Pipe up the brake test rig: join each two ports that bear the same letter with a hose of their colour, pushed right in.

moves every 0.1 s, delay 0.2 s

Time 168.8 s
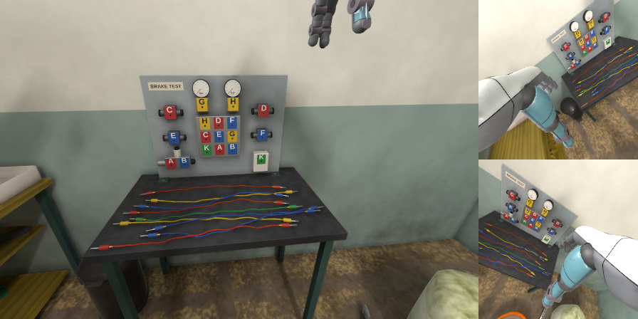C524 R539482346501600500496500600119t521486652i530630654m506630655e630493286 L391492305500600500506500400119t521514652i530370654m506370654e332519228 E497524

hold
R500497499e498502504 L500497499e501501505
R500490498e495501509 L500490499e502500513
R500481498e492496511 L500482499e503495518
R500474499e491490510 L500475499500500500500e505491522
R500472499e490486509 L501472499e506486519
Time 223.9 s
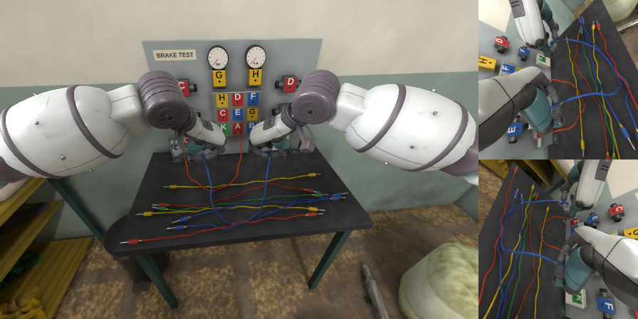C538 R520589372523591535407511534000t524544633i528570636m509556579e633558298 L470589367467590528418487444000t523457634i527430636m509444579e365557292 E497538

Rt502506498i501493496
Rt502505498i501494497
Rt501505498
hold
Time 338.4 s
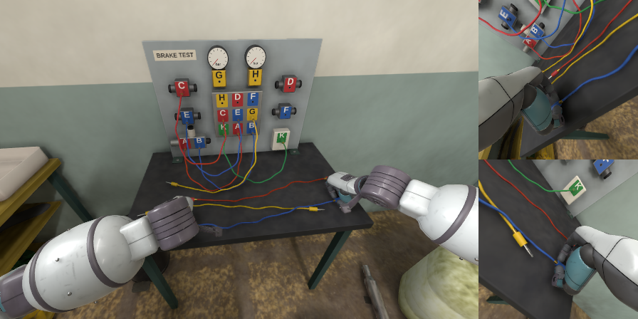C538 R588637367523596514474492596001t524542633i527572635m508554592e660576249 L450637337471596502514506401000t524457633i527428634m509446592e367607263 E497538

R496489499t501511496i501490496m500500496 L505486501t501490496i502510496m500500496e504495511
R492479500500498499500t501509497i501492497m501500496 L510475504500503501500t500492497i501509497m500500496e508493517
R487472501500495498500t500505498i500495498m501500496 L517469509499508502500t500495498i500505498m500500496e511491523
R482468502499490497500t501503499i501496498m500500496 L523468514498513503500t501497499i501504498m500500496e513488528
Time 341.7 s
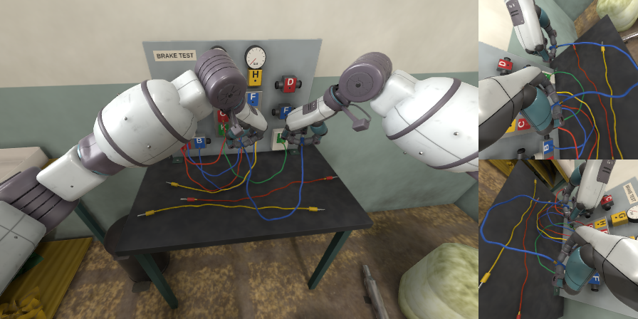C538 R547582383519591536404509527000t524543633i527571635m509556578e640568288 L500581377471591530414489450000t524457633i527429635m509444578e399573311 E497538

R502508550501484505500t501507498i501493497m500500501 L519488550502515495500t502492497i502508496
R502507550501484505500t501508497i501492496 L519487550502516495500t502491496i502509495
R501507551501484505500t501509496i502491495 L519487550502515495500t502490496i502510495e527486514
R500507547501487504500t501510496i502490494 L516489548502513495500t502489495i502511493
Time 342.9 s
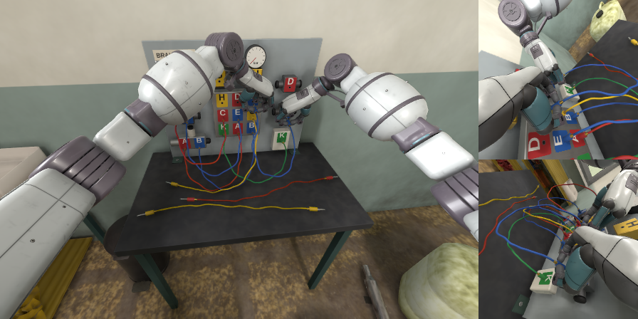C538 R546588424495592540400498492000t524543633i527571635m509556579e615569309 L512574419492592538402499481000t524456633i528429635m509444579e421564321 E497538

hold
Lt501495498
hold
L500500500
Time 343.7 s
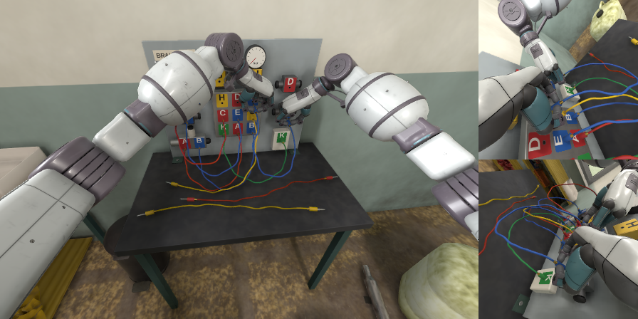C538 R546588424496591540400499492000t524543633i527571636m509556578e615569309 L512574420492592539402499482000t524457633i527429635m509444578e421564321 E497538

R499498508 L499498508
R499498507 L499498507
R499498506 L499498506
R500498505499500499500 L499498505499500499500
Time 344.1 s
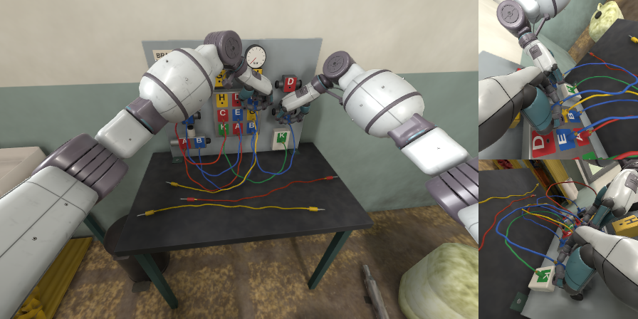C538 R546587427496592539400499492000t524543633i527571636m509556578e612567312 L512573423493592539401499484000t524457633i527429635m509444578e423562322 E497538

R500498504496500499500e493488507 L500497504496500499500
R499496503493500499500e488486510 L499496503493500499500
R499495504491500499500i501493496e483484512 L499495503491500499500
R499496505490500499500t501506498i502492496m500500501 L500496505490500498500t501493498i501507496m500500501
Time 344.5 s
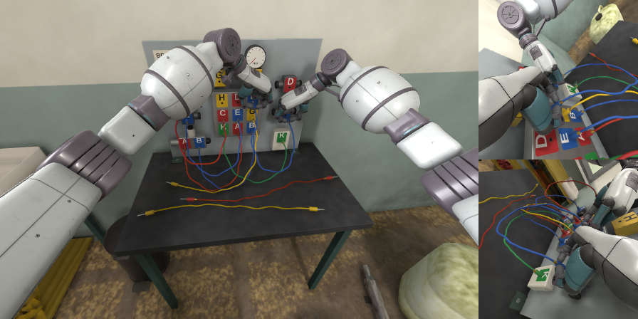C538 R546587429497594535400500492000t524543633i527571636m509556578e609564314 L512572424494594534401499484000t524457633i527429636m509444578e426560323 E497538

R499496506491501499500t501505498i501493496 L499497506491500498500t502492497i502509495
R499497507494501499500t501507498i502492496 L499497507494500499500t502491496i502510494
R499498509497500500500t501508497i502491495 L498498509t501490496i502511494
R500500508499500500500t501509496i502490494 L498500508t500488495i502512493
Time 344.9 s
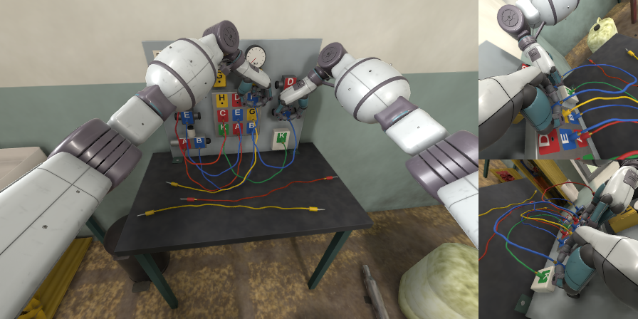C538 R546586430498597523400500492000t525543633i527570635m509556579e601558320 L512571426497597523401500485000t525457633i527429635m509444579e432555325 E497538

Rt500510496i501489494
R500501504t500511495i501488493
Rt501512495
hold
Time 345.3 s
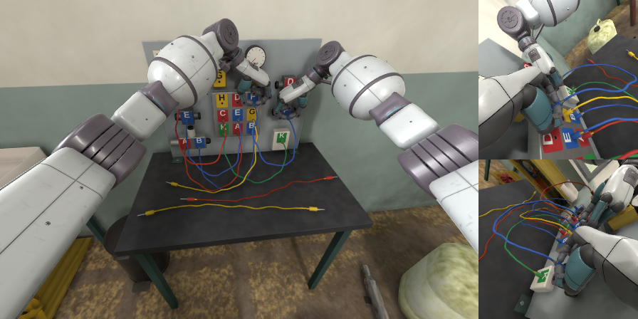C538 R546585431498597522400500492000t525543633i527571636m509556579e598557321 L511571427497597522401500485000t526456634i527429636m509444579e434554325 E497538

hold
hold
hold
hold
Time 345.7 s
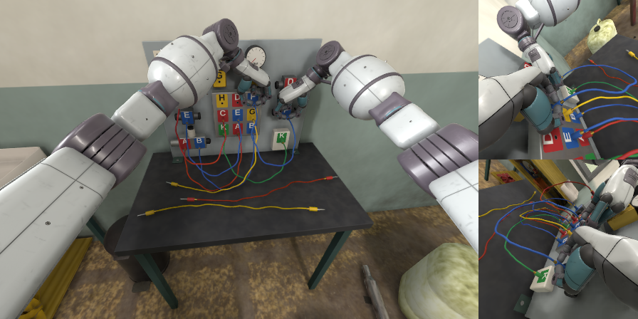C538 R546585431498597523400500492000t525543633i527571636m509556579e598557321 L511571427496597522401500485000t526456634i527429636m509444579e434554325 E497538

hold
hold
hold
R500500502t500508497i502491495 L500501502499500500500t499492496i502509495
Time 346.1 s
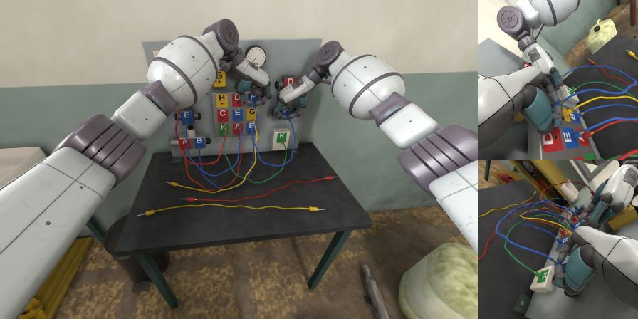C538 R546585431498597523400500492000t525543633i527571636m509556579e598557321 L511571427496597522401500485000t526456634i527429636m509444579e434554325 E497538

R501500501t500502499i500497499 L500500501t500498499i501503499
Rt500499500i500501500 Lt500501500i500499500
hold
Rt500499500i500501500 Lt500501500i500499500
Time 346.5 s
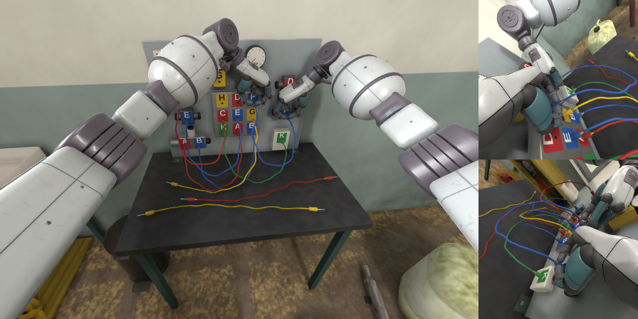C538 R546585431498597523400500492001t525542634i527571636m509556579e599557321 L511571427497598521401500485001t526457634i527428636m509444579e434553325 E497538

R500501500t500499500i500501500 L500501501501500500500t500501500i500499500
R500501498504499501500t500496500i499504500 L500501498504500501500t500504500i499496500
R501501495508499501500t500492499i499509499m500499505 L500501494508501501500t499506500i499493500m500500503
R502502492512498501500t499494499i499507499m500498509 L500501492512502502500m500502510
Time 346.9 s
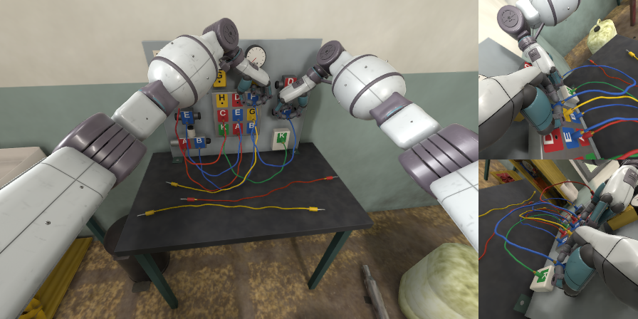C538 R546585431498597524400500492004t525541634i527573636m509556579e600558320 L511571427496597524401500485003t526459634i527426636m509444579e433554325 E498538

R502501490513498501500t500498500m500498509 L500502490513503502500t499502499i500497499e474516493
R502503488510498501500t500501500m500500507 L501502488510502501500m500501509e477513493
R502503488506499501500i500499500m500501505 L500505487506501500500t499500500
R501502492502499501500m500501504 L500503491m500500503
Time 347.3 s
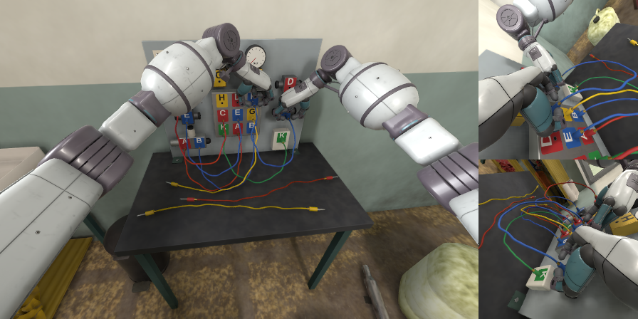C538 R546586428496592539401501489011t525536633i526580635m509554589e611565313 L511571424494592539401499488009t525463633i526421635m509446589e424560322 E498538

R501502497
Lm500500501
hold
hold
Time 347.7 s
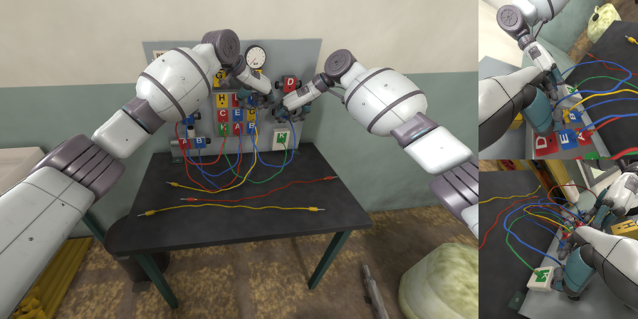C538 R547586426495591541401500489010t525536633i526579635m509555593e613567311 L511572422495591541401500488010t525463634i526421635m509446592e421562321 E497538

R499500500t499503500i500497500 L501500500t499496500i500503501
Rt500504500i501496500 L501501500t499495500i500505501
Ri501495500
Rt500503500i500495500 Lt500497500i501506500
Ri500496500 Lt501498500i501506500
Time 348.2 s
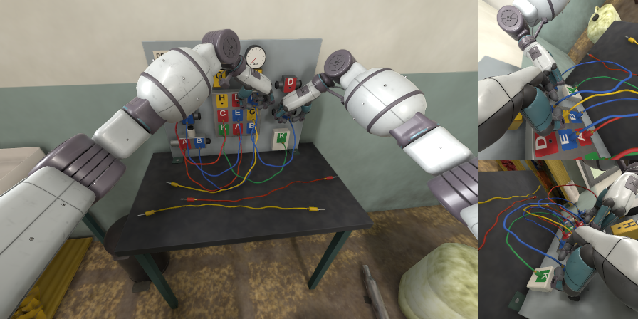C538 R547587426495591541401500489006t524539633i527576635m509555593e613567311 L512572422495591541401500488004t524460634i526424636m509446592e421562321 E497538

Rt500503500i501496500 Lt501497500i501506500
Rt500503500i501495500 Lt500496500i500506500
R499500501t500504500 L500500501t500496500i501506499
R499500505t500504500i500496500 L500500505t500496499i501506498
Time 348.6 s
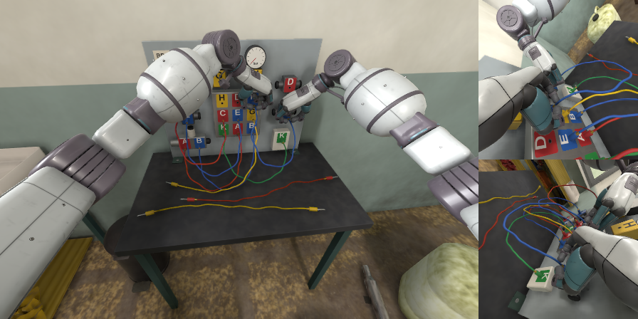C538 R547587426495591541401500489000t524542633i527571635m509555593e613567311 L512572422495591541401500488000t524457634i527431636m509446592e421562321 E497538

R498500508t500504500i500496500 L499500509t500499499i501502499
R498501511t500499500i500499500 L499500512t500492496i501508495m500500498
R499501513t500507497i501493497m500500498 L498501514t501485492i503515491m500500496
R499502515t501515492i503486491m500499496 L498503517t502479488i504520486
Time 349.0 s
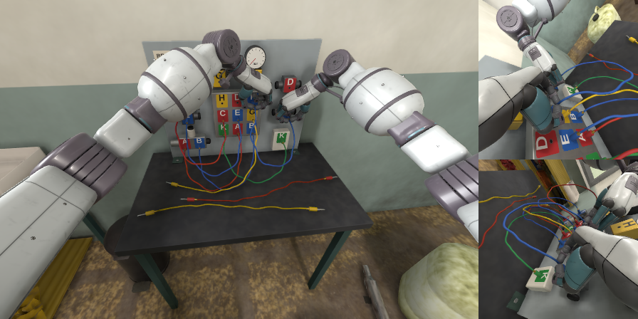C538 R546586428495591541401500488000t525545633i528567635m509555593e611566313 L512572423495591541401500488000t525456633i528433636m509446592e423562323 E497538

R498502516t502521489i504481488 L497503518i504520487m500500496
Rm500500496 L496503517i504519488m500500496
R499502512m500500496 Lt500479490m500500496
Rm500500496 Lm500500496
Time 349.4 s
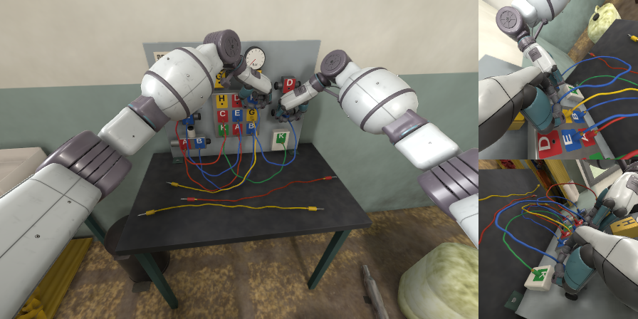C537 R545587432495591541401500488000t526546632i528566634m509554589e608566316 L512572426495591541401500488000t528455632i529435634m509446587e425562324 E497538

Rm500500496 Lm500500496
hold
Rm500500496 L496502515m500500497
L498502513
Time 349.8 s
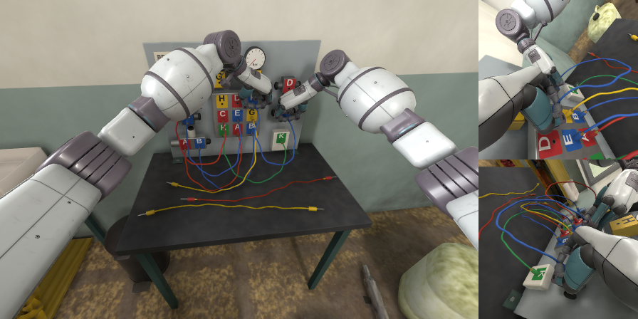C537 R545587432495591541401500489000t526546632i528566634m509554584e608566316 L512572426495591542401500489000t528455632i528435634m509446582e424562324 E497538

Rm500501497 L498503511m500499498
hold
L498503513
Rm500501499 L498502515
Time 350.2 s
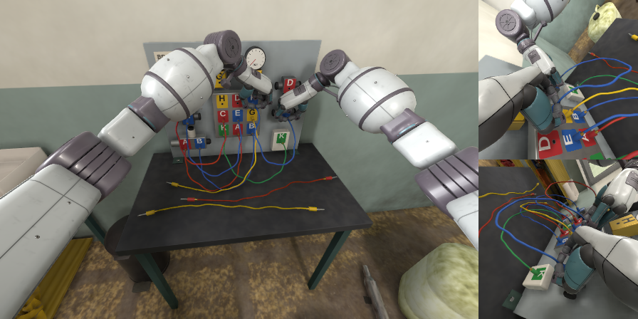C537 R545587432495591541401500489000t526546632i528566634m509555580e608566316 L513572425495591542401500488000t528455632i528435634m509445580e424562323 E497538

L497502516
L497502517
hold
hold
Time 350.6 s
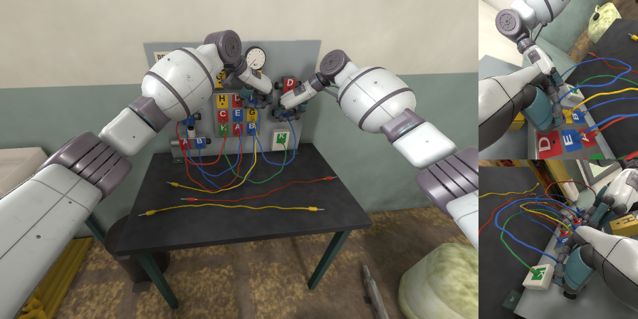C537 R545587432495591541401500489000t526546632i528566634m509556579e608566316 L513572426495591542401500489000t528455632i528435634m509445579e425562324 E497538

hold
L498502514
L498502511
hold
L499503512
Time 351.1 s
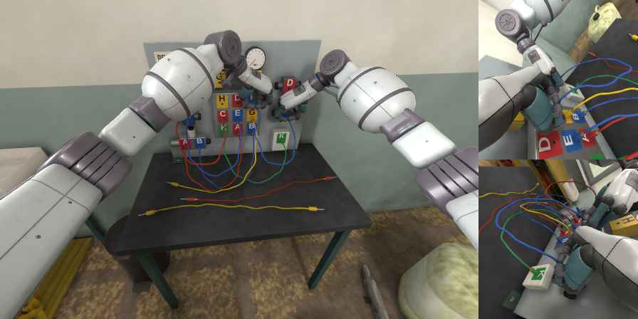C537 R545587432495591541401500489000t526546632i528566634m509556579e608566316 L513572426495591542401500489000t528455632i528435634m509445579e425562324 E497538

L499503513
L498502515
L498502516
L498502517
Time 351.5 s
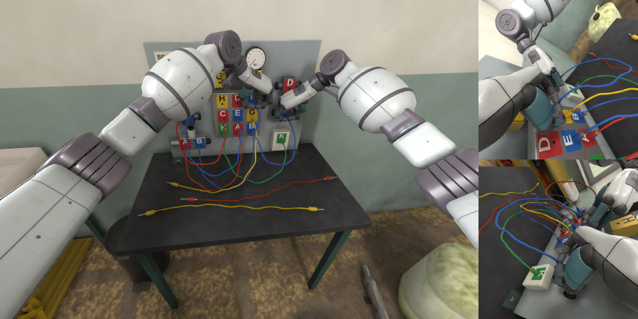C537 R545587432495591541401500489000t526546632i528566634m509556579e608566316 L513572426495591542401500489000t528455632i528436634m509445579e425562324 E497538

hold
hold
R500501504 L498501510t499479490i503517490
R501500501t500513493i502490493m500499503 L499500504t498485494i502510494m500500502
Rt499501498i500503498m500500507 L500500503t496498499i499496499m500501508
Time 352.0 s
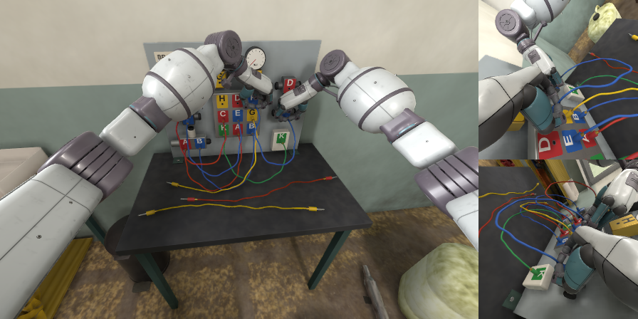C537 R545587432495591541401500489000t526546632i528566634m509556579e608566316 L513572426495591542401500489000t528455632i528436634m509445579e425562324 E497538

Rt498492501i498513500m500498510 Lt496507501i498486501m500501511
Rt498490502i498514501m500499510 Lt496509501i498485501m499500510
R500500500t498490502i498512502m500499505 L500500503t496509501i498486502m499500506
R501500496t499495501i499504501m500500504 L498500499t496507501i499495501
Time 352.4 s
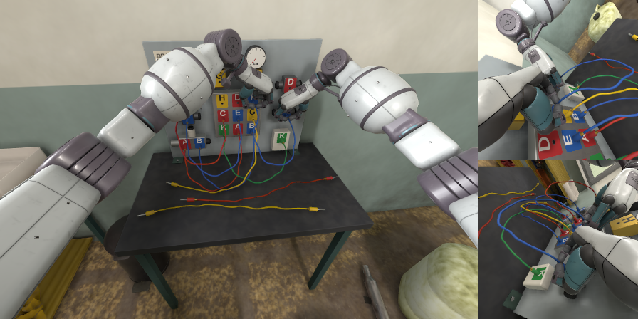C538 R546586431495591541401500489001t525542632i527574634m509554588e608565314 L513572425495591542401500488001t527458633i527427634m509446588e425562323 E497538

R502499491t500499500i500500501 L496499495i500500501
R503497489t500501500i500498500 L497498492t499500500i500502500
R502497488 L497498492t501498500
R502498493 Lt501497500
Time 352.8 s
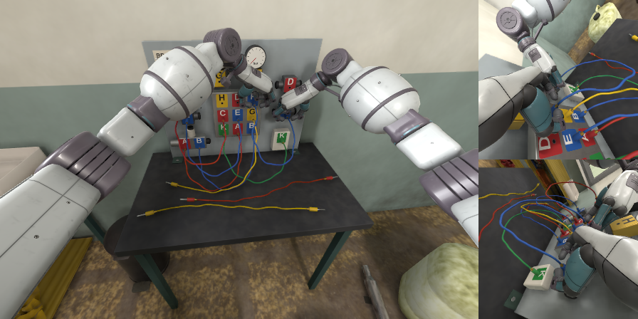C538 R546586428495591541401500489011t524535634i526581636m509554593e611566312 L512572423495591541401500488013t523466633i526419636m508446592e423562322 E497538

R501500497 Lt501498500
L500501500
hold
hold
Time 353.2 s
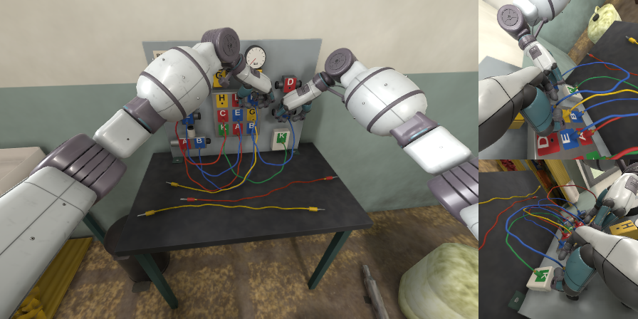C538 R547586426495591541401500489010t524536634i526580635m509554593e613567311 L511571422495591541401500488010t524463633i526420635m508446592e422562322 E497538

hold
R500500500 L501501502500500501500t500498500i500504500
L502502505t500497500i501505500
Lt500497500i501505500
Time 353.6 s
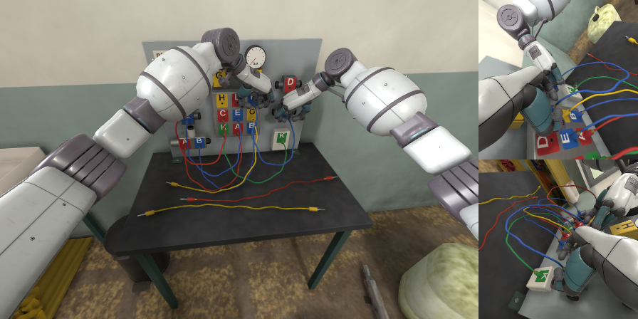C538 R547586426495591541401500489010t524536634i526580635m509554593e613567311 L511571422495591541401500488009t524463633i526421635m508446592e422562322 E497538

L501501502t500497500i501505500
Lt500497500i500505500
Lt500497500i500505500
Lt500496500i500505500
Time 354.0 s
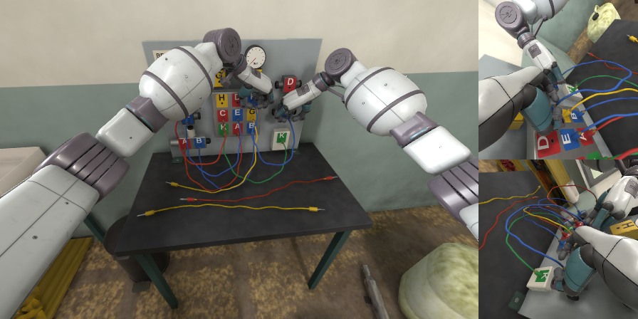C538 R547586426495591541401500489010t524536634i526580635m509554593e613567311 L512572423494591541401499488002t524459633i527428636m508446592e423562322 E497538

Lt500496500i501505500
Lt500496500i501505500
Lt500499500i500502500
L500500503t501492496i501508495m500500499
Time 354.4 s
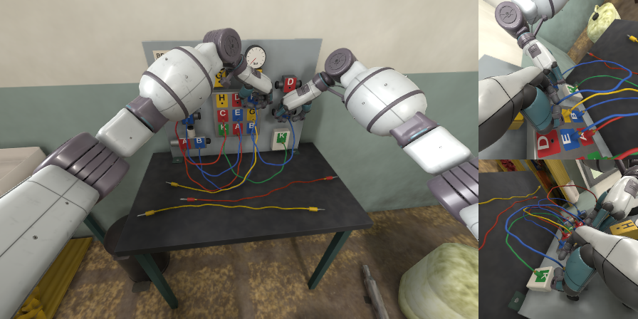C538 R547586426495591541401500489010t524536634i526580635m509554593e613567311 L512572423494591541401499488000t524456634i528432636m508446592e423562322 E497538

L500501506t502484491i503515490m501500496
L500501508t503478487i505520486
L499501510m500500496
L498501511t502479489i504519488m500500496
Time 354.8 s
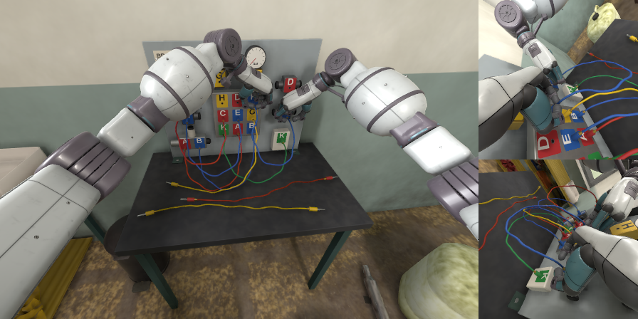C538 R547585426495591541401500489010t524536634i526580635m509554593e613567312 L512572424494591541401499488000t526454632i528434634m509446589e424562323 E497538

L498502512m500500496
Li504518489m500500496
Lm500500496
L499502508
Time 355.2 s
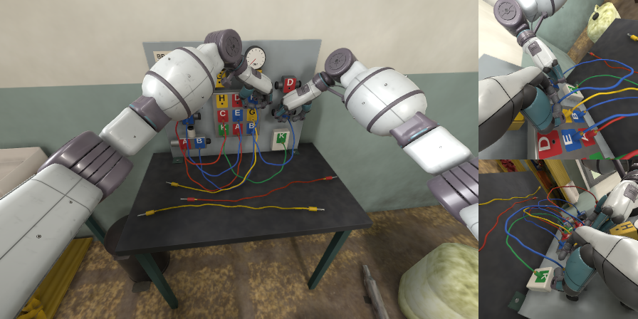C538 R547585426495591541401500489010t524536634i526580635m509554593e613567312 L512572426494591541401499488000t527454632i528435634m509446584e425562323 E497538

Lm500500496
hold
hold
Lm500498499
